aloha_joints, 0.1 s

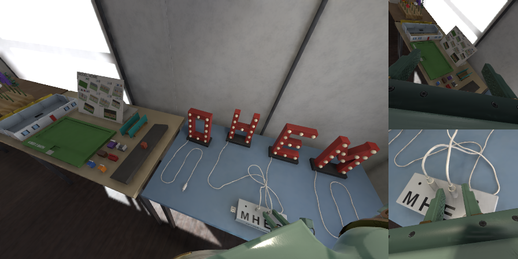R joints 18 69 -114 118 -31 -97 165, 178 -356 62, 82 -9 -56, -11 -99 1, 30. L joints -1 70 61 138 -143 103 15, 363 445 616, 95 10 -29, 18 -96 23, 110. Torso joints 466. Base. Head -17 44. Camera 108 -24 687, 68 -21 -70, -29 -96 0
[-0.024, 1.220, 1.056, 2.415, -2.498, 1.797, 0.260, 1.00, 0.318, 1.210, -1.991, 2.053, -0.540, -1.697, 2.872, 0.28, 0.466, 0.000, 0.000, 0.000, -0.298, 0.774]

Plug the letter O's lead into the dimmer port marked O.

[-0.024, 1.219, 1.057, 2.416, -2.498, 1.797, 0.260, 1.00, 0.310, 1.214, -1.992, 2.059, -0.543, -1.706, 2.874, 0.28, 0.466, 0.000, 0.000, 0.000, -0.296, 0.774]
